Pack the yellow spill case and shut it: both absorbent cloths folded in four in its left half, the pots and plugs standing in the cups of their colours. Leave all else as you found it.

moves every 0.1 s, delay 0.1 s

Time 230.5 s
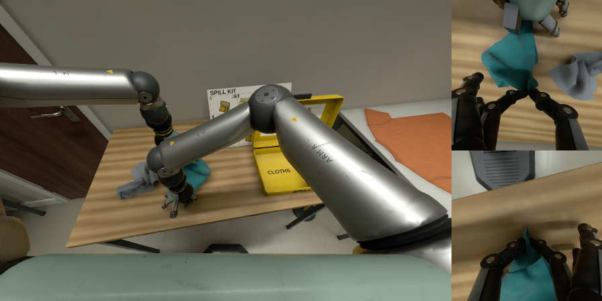C553 R460659309500600500400500497000t500490646i523586641m500507648r477585642e524551318 L449628345501600500401501484000t500513644i523422645m500495644r477416643e391531307 E500552

R514488500500492500500i500494503r500498501 L502495497
R522482500500486500500r500498501 L503492497
R529476500500480500500i500497501r500497501 L504490495
R534472501501475500500i500498501r500498501 L506487492
R537471501501472500500m500476487r500498501e533467504 L508485490e503488498
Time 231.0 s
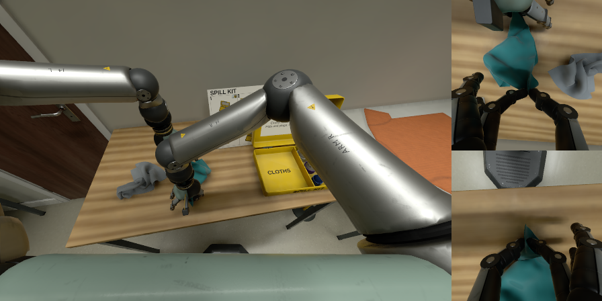C553 R469651310500600500403500476000t500490646i523579645m500506648r477581644e532543321 L450626344501600500401501484000t500513644i523422645m500495644r477416643e391530306 E500552

R538471500500471500500r500498501e535466501 L509484487e506482498
R538470499500471500500 L511482485e507481497
R537469499500473500500r500499500 L514480484
R535467499500476499500r500499500 L515479482
R534465500500477499500 L517477480e509480496
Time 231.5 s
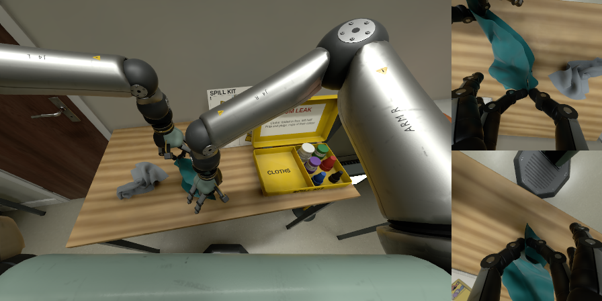C553 R489635310499600500429499430000t500490646i523578645m500506648r477578645e552526321 L455617337501600500401501484000t500513644i523422645m500495644r477416643e392521304 E500552

R532465500500479499500 L518476479e513474495
R532463499500480500500 L519474478e512477495
R533463499500480500500 L520475477499500500500
R532464499499480499500 L521476477
R531464500498480499500e535478477 L521476476497499500500
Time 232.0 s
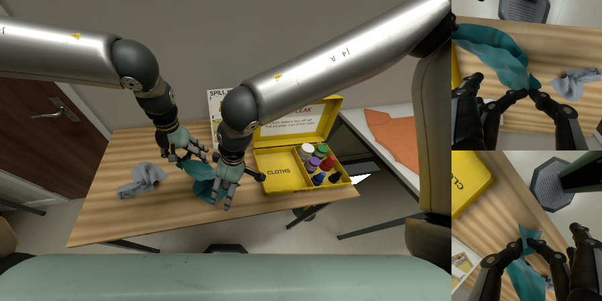C553 R508614310499600499466499406000t500490646i523578645m500506648r477578645e577508311 L465603325501600500401501484000t500513644i523422645m500495644r477416643e398509301 E500552

R529465501496480499500e532480476 L522476473496499500500
R527466500495480499500 L524476471494498499500
R527466500493480499500 L525476469493498498500
R525468501492482499500 L524478470492498499500
R521472501493484500500 L521482473493499499500
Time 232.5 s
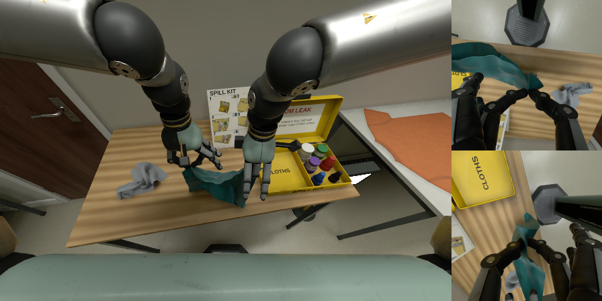C553 R522597310501600491499491400000t500490646i523578645m500506648r477578645e590500300 L476591311502600492402501481000t500513644i523422645m500495644r477416643e403503301 E500552

R516478500495487500500 L517485478494499499500e508494500
R511485499497491500500 L511490485496499499500
R505492499498495500500 L505494491
hold
R500499499 L500499499499500500500
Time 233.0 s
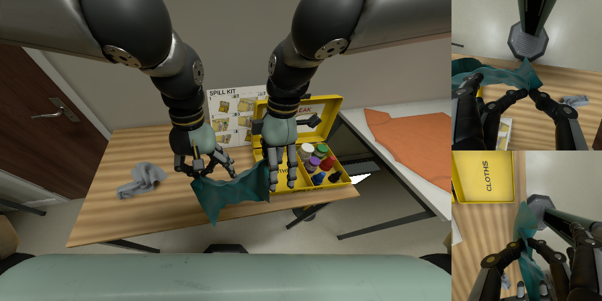C553 R530586310503598483520483404000t500490646i523578645m500506648r477578645e595497294 L484584301504599484402500479000t500513644i523422645m500495644r477416643e407500301 E500552

R500500499500500499500
hold
hold
hold
hold
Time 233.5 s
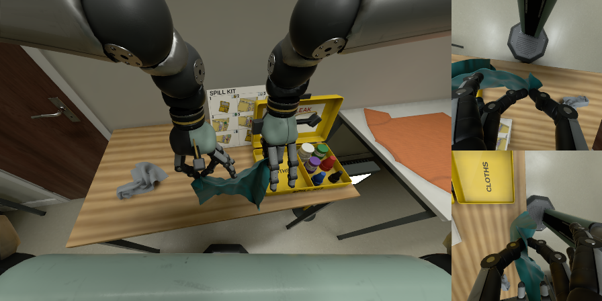C553 R530586310504598482520482404000t500490646i523578645m500506648r477578645e595496294 L484584301503598483402500479000t500513644i523422645m500495644r477416643e407501301 E500552

R499500498 L499500498
hold
R499499499
hold
hold
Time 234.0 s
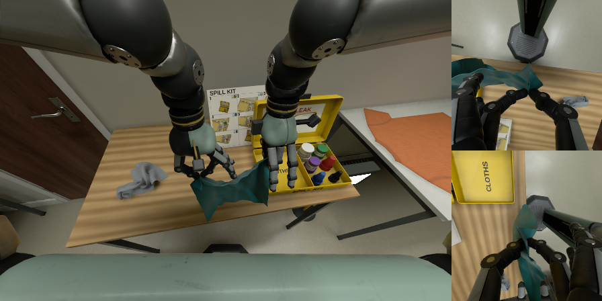C553 R530586310504598482520482404000t500490646i523578645m500506648r477578645e595496294 L484584301504598483402500479000t500513644i523422645m500495644r477416643e407501301 E500552

hold
B497503499
B488511497
B477522494
L495498494501500499500 B468530491
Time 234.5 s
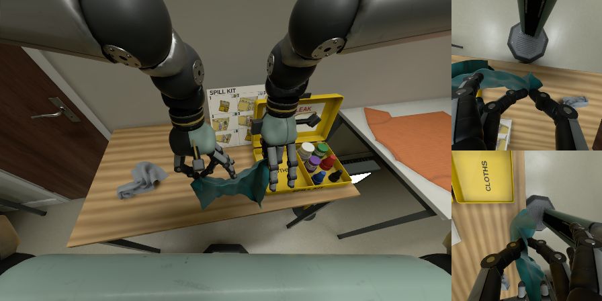C553 R529587310503598482520482404000t500490646i523578645m500506648r477578645e592496290 L484585300503598482402499479000t500513644i523422645m500495644r477416643e404500297 E500552

B463534490
B465533491
B471527493
B483516496
hold
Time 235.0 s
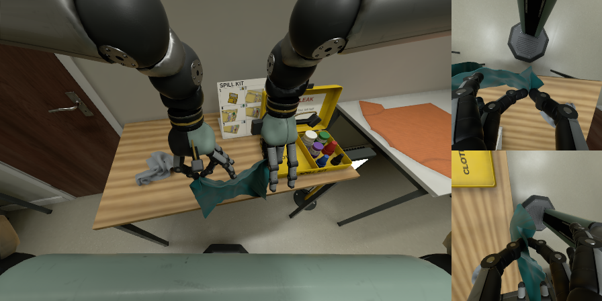C552 R530586311504598483520483404000t500490646i523578645m500506648r477578645e596496296 L484584302505599484402501479000t500513644i523422645m500495644r477416643e408501303 E500552

hold
hold
hold
hold
hold
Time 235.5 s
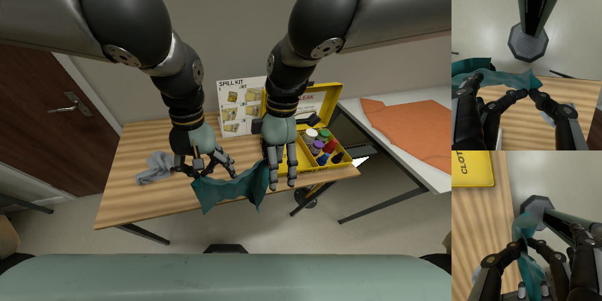C553 R529587310503598482520482404000t500490646i523578645m500506648r477578645e593496293 L484585301504598483402500479000t500513644i523422645m500495644r477416643e406501299 E500552

hold
L501500501
hold
hold
hold
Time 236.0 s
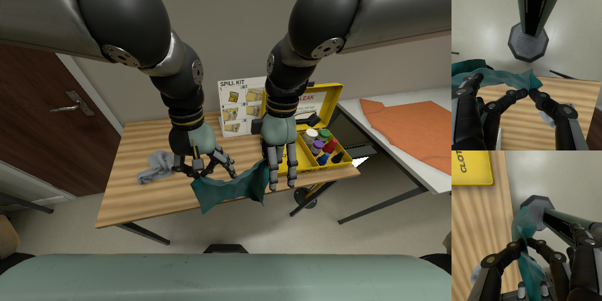C553 R530586311504598482520482404000t500490646i523578645m500506648r477578645e595496294 L484584301504598483402500479000t500513644i523422645m500495644r477416643e407501301 E500552

hold
hold
R501506499 L499506499
R502516500 L498515499
R504528501 L497528499
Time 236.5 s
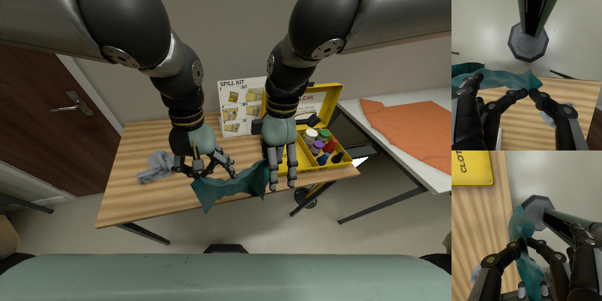C553 R530587311504598483520482404000t500490646i523578645m500506648r477578645e595497295 L484585301504599483402500479000t500513644i523422645m500495644r477416643e407501301 E500552

R506537502 L496537499
R506543502 L495543499e502522516
R505544503 L495544501e502522515
R503540509501500500500 L494541507e502522514
R500536517502500501500 L493537515502500500500
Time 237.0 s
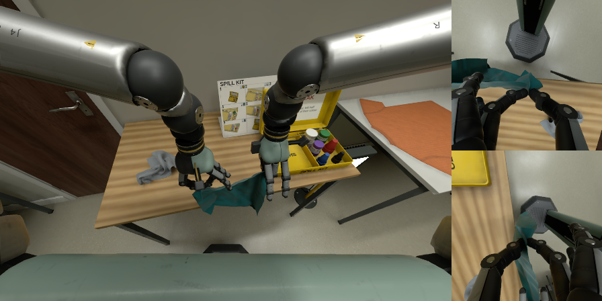C553 R532608312504598482520482404000t500490646i523578645m500506648r477578645e595507303 L482606301504598483402500479000t500513644i523422645m500495644r477416643e408511308 E500552

R496532526503500501500e487517517 L493533525503500500500
R493529532503500501500e482514516 L492529532503500500500
R492528536503500500500e481517517 L491528536503500500500
R492527536503500501500e482520516 L491527536504500501500
R492527536504500501500 L492527536504500501500
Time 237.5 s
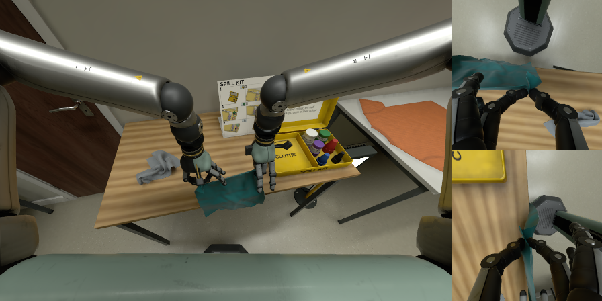C553 R530626327503599485520485403000t500490646i523578645m500506648r477578645e588517312 L478624316504599486402501479000t500513644i523422645m500495644r477416643e408522314 E500552

R492527535504500501500 L493527536504500501500
R492527536504501501500 L492527536504500500500
R492525537503501501500 L492525537503500500500e508513507
R491522538503500500500 L491523539503500501500
R491519539504500500500e478526511 L491519540503500501500
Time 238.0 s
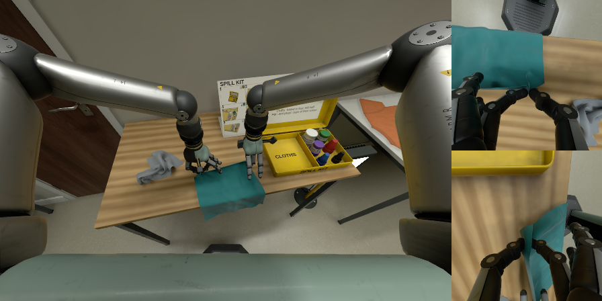C553 R526642350501600491520491402000t500490646i523578645m500506648r477578645e575530321 L473640339502600492402501479000t500513644i523422645m500495644r477416643e413532319 E500552

R491517541503500501500e477528510 L491516541503500500500
R492515541503500501500 L491514541504500500500
R491514542503500501500 L491514542
R491514541503500501500e467531505 L491514542503501501500
R491514540503500500500e462535503 L491513541503501501500e517523508
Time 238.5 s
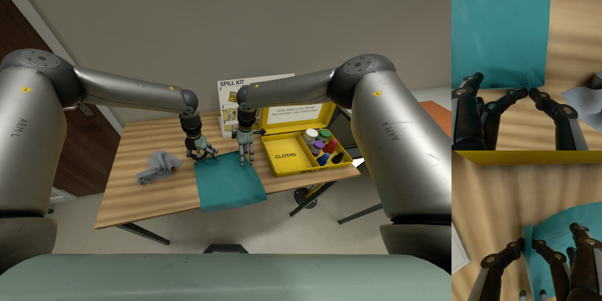C553 R521651371500600495520495402000t500490646i523578645m500506648r477578645e564541324 L469649360502600496402501479000t500513644i523422645m500495644r477416643e418538322 E500552

R493513537e456536499 L492512537503500501500e516523508
R495509528502500500500e460530496 L493509528
R496504517t500516492e471523495 L496505518502500500500t500490496r500495497
R499500508t500510494i500506497m500484491r500506497e483513496 L499501507t500494497i500494497m500506497
Rt500498498i500514492m500500497r500516491e492507497 Lt500502500i500486492m500495501r500490493
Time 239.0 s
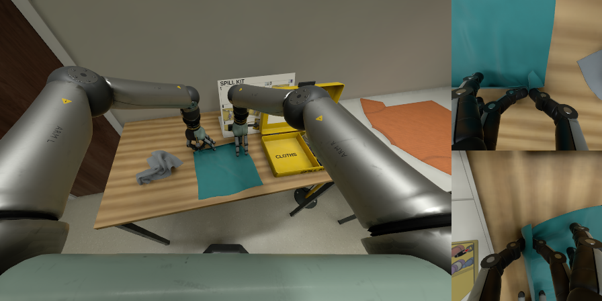C553 R517656389500600498521498402000t500490646i523578645m500506648r477578645e544556324 L465654378501600500402501480000t500513644i523422645m500495644r477415642e426545324 E500552

Rt500490499i500523485m500511499r500517490 L501498499t500507501i500479487m500487503r500488491
R502499497501501500500t500489499m500513499r500513491 L501499499t500509501i500485490m500486503
Rt500490500i500512491m500513500r500511491 Lt500507501i500490493m500490502r500491493
R501499498t500495500m500506500r500508494 Li500494495
Rr500506495
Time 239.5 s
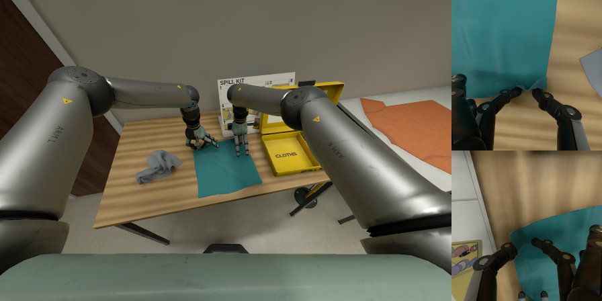C553 R517656390500600499520499402021t500480645i523602630m500519646r477598632e545555324 L465654379501600500402501480021t500520644i523401632m500482646r477404635e426545324 E500552

R500498498t500498500m500502500r500503498 L500498499t500502500m500498500r500496497
R501492499t500495500m500505500 L500492500t500506500m500495500r500496496
R501485501t500493500m500506500 L499485502t500507500m500493500
R500475502m500505500 L499475503
R500468502 L500469503m500497500
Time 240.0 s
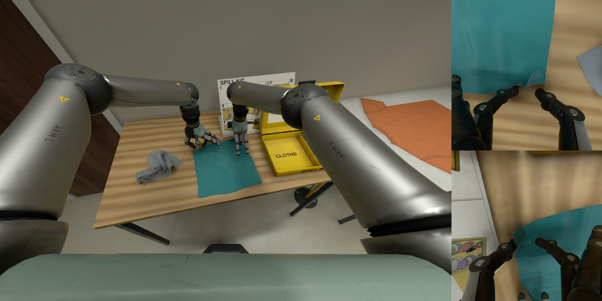C553 R517651391500600499520499402032t500475645i523603629m500524646r477603629e544552324 L464649379501600500402501480032t500525645i523398629m500476646r477399630e425541324 E500552

R500470500 L500470501
R501478497 L500478499
R501489497 L500489499
L501496499
hold
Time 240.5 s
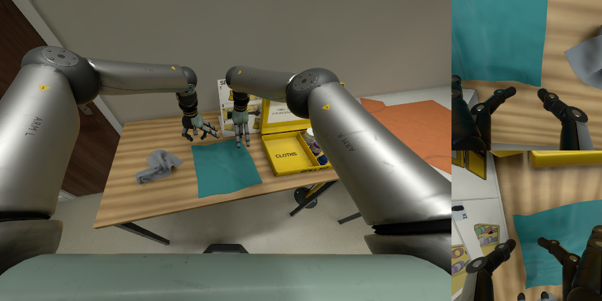C553 R517640392500600499520499402036t500472645i523603629m500526646r477603629e545546324 L464638381501600500402501480036t500528645i523398629m500474647r477398629e425536323 E500552

R501499498
R502499496t500499500m500501500 Lt500501500m500499500
R504500492500499500500 L501499496500503500500
R507502486 L501500493500508500500
R511504476500499501500 L502501488500514500500
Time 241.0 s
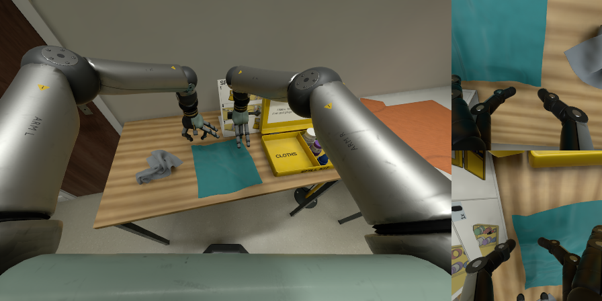C553 R518641390501600499521499402037t500472645i523603629m500527647r477603629e549544324 L465638380501600500401501483037t500528645i523398629m500474647r477398629e424536322 E500552

R514506466500498501500 L503502484500520500500
R517507460500498500500 L504503480500525500500
R518510457500498500500 L504504477500529500500e491501498
R515514462500498500500 L503503477501530500500
R511518469 L503504477500531500500
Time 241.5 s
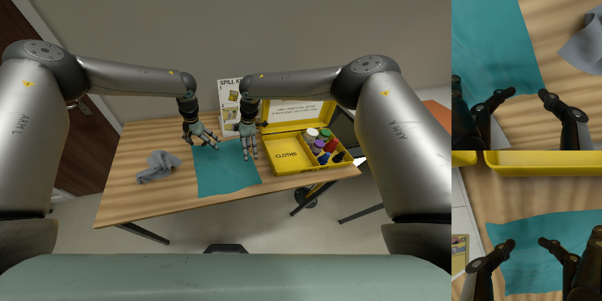C553 R525646371500600500524500403038t500472645i523603629m500527647r477603629e574540323 L466640370501600500404501527037t500528645i523398629m500473647r477398629e419534321 E500552

R506520480 L504504478500531500500e497499499
R504520490 L503504478500530500500e494503499
R502516496500499500500 L503504477500530500500
R500510499 L503504477500530500500
R500504499 L504504477499529500500
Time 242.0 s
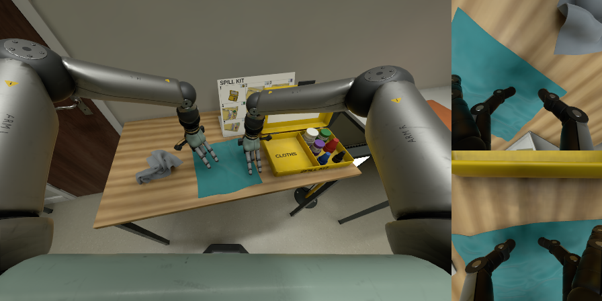C553 R528656364500600499525499403038t500472645i523603629m500527647r477603629e577545323 L468643359500600500435500576037t500528645i523398629m500473647r477398629e416532320 E500552

L503506478499528500500e495506500
L503510482500523500500e497513502
L502515487500517500500e501511503
L502517492500510500500e505511504
L501517496500504500500e505512504
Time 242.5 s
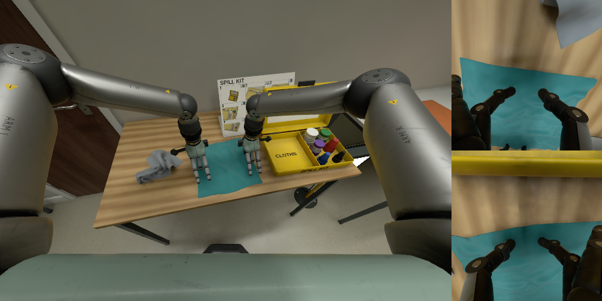C553 R528656364500600499525499403038t500472645i523603629m500527647r477603629e577546323 L469649350500600499473501596037t500528645i523398629m500473647r477398629e415536320 E500552

L500514498e504510503
L500509499
L500504499500500500500
hold
hold
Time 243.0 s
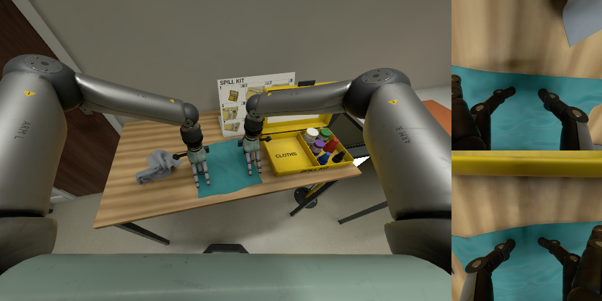C553 R528656364500600499525499403038t500472645i523603629m500527647r477603629e577546323 L469655349500600499475501597037t500528645i523398629m500473647r477398629e416539321 E500552

L500500499
R499503500500501500500 L499503500
R498506501 L498506501
R498506501 L499505501
R499504500 L499503500
R500504499 L500503500
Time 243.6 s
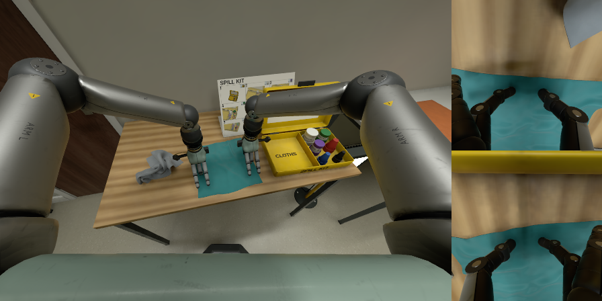C553 R528658365500600499524499403037t500472644i523603629m500527646r477603629e576547324 L469657350500600499475501597037t500528645i523398629m500473647r477398629e416541322 E500552

L500504500
R500503499t500498501m500500501 L500504499
Rt500500501m500499501 Lt500500501m500501500
Rt500504501m500496501 L500503499t500496501m500504501
R500503499
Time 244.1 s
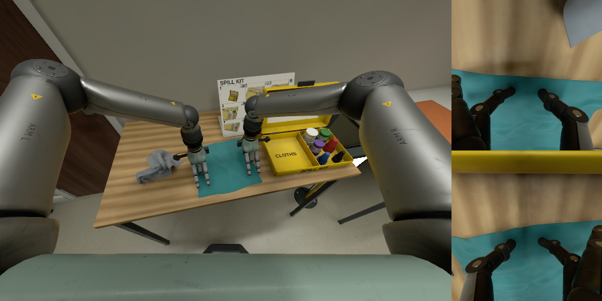C553 R528658365500600500524500403037t500472645i523603629m500527646r477603629e575547324 L469657351500600500475500597037t500528644i523398629m500473646r477398629e416541322 E500552

Rt500505500m500495500 Lt500496500m500505500
R501503498t500506500m500495500 Lt500495500m500505500
R501502498m500495500 L500503498t500495500m500505500
Rt500505500m500495500 Lm500505500
R501503498t500505500m500495500 Lt500495500m500505500
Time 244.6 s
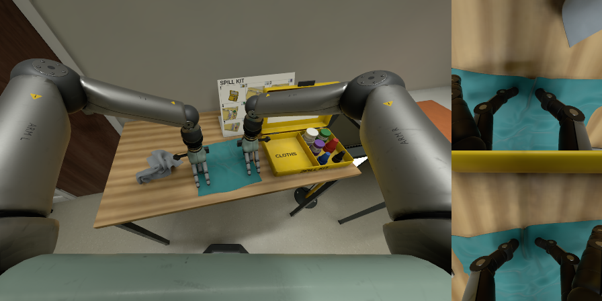C553 R527658365500600500524500403024t500479645i523603629m500520646r477603629e576547324 L469657351500600500475500597025t500522645i523398629m500480647r477398629e416541322 E500552

Rt500505500m500495500 Lt500495500m500505500
R501503498499500500500t500505500m500496500 Lm500505500
Rt500505500m500496500 Lt500496500m500505500
Rt500505500m500496500 Lt500496500m500505500
Rt500505500m500496500 Lt500496500m500505500
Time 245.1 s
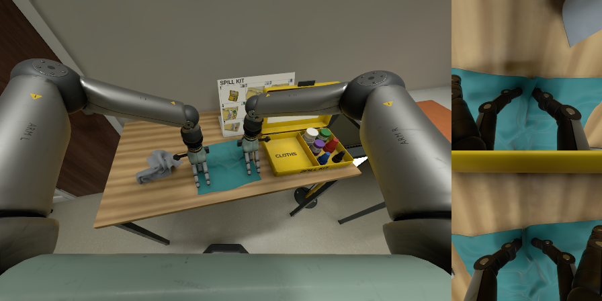C553 R527658365500600500524500403012t500485645i523603629m500514646r477603629e576547324 L469657351500600500475500597013t500517644i523398629m500487646r477398629e416541322 E500552

Rt500504500m500496500 Lt500496500m500504500
Rt500504500m500496500 Lt500496500m500504500
Rt500504500m500496500 L499503498m500504500
Rm500496500 Lt500497501m500504501
Rt500504501m500496501 L499503498500500500500t500497501m500504501
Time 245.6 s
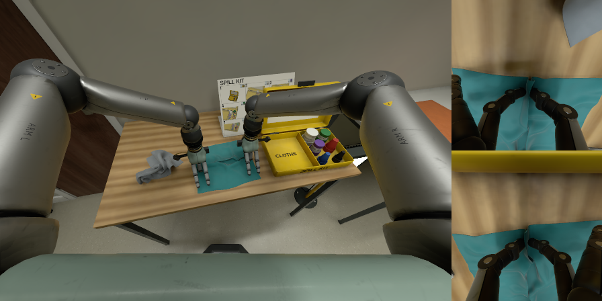C553 R527658365500600500524500403002t500490644i523603629m500509646r477603629e576547324 L469657351500600500475500597002t500512644i523398629m500492646r477398629e416541322 E500552

Rm500496500 Lt500497501m500504501
Rt500499500m500495500 Lt500495500m500506500
Rt500505498m500492497r500499501 Lt500496498m500506497
Rt500510496i500496503m500484493r500496504 Lt500490496i500504503m500514493r500503503
Rt500515493i500493506m500479489r500494505 L499504499t500486494i500506505m500521489r500506505
Rr500493506 Lt500486494i500506505m500522489r500506505
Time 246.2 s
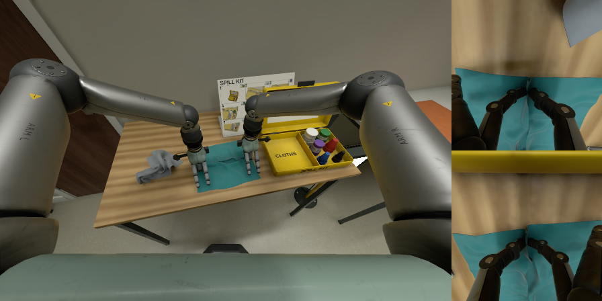C553 R527658365500600499524499403000t500490645i523600631m500508647r477601631e576547324 L469657351500600500475500597000t500511645i523400631m500493647r477399630e416541322 E500552

R501503499i500494505r500494505 L499503498i500506505r500506505
Ri500494505r500494505 Li500506505r500506505
Ri500493505r500494505 Li500507504r500507505
Li500507504r500507505
Rr500497502 Li500507504r500507504
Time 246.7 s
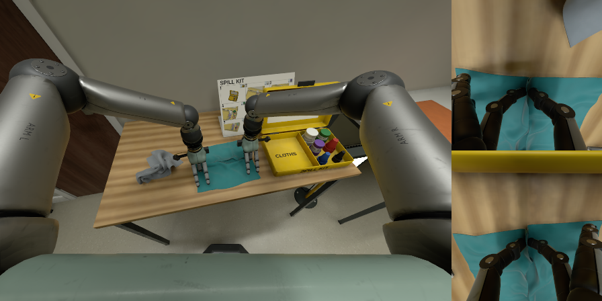C553 R527658365500600499524499403000t500490645i523590639m500508647r477591638e576547324 L469657351500600500475500597000t500511645i523410638m500493647r477409638e416541322 E500552

Rr500499501 Li500507504r500506504
R501501499 L499502498i500507504r500505503
R502499499 L498500498i500507503r500505502
R504495499 L497497498i500506503r500502501
R505490498 L496493497r500502501
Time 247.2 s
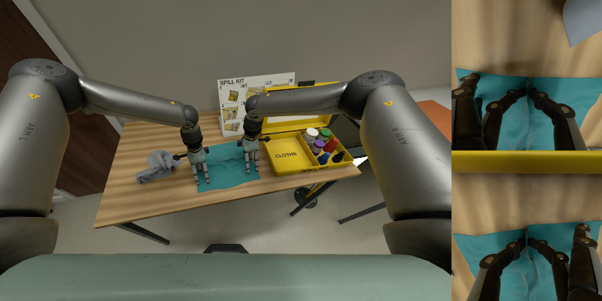C553 R528657365500600499524499403000t500490645i523586642m500508647r477589640e576547324 L469657350500600500475500597000t500511645i523419643m500493647r477416643e416540322 E500552

R505484494 L499486492r500504502
R506480488 L502480486r500503501
R507474481 L505474480
R508470475 L508470475r500502500
R510468471 L510469471499501500500r500502501
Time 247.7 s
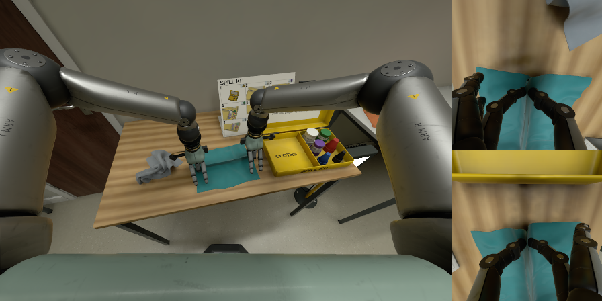C553 R531647358500600499524499403000t500490645i523586642m500508647r477589640e585538320 L469647343500600500475500597000t500511645i523422645m500494647r477421644e412533318 E500552

R510470469499500500500 L510470469e498481494
R510473466498501499500 L511472467498500499500e500482494
R511476464496501499500 L511475465496501499500
R512479462495501499500e517486488 L511477465495501499500
R512481462495501499500e516487488 L511478464495501499500
